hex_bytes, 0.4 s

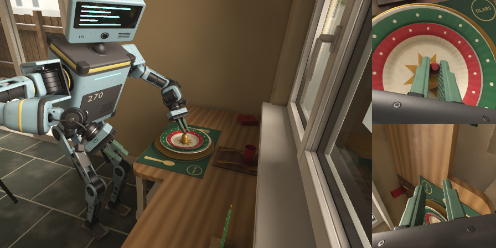R -212 482 691, 71 70 2, -70 71 -2, 26. L 26 579 1095, 45 73 -51, -75 0 -66, 14. Base. Camera 670, 2 44 90, 100 -5 0

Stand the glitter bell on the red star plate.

800800800800800800C397FE8007FB800800800A89800800800
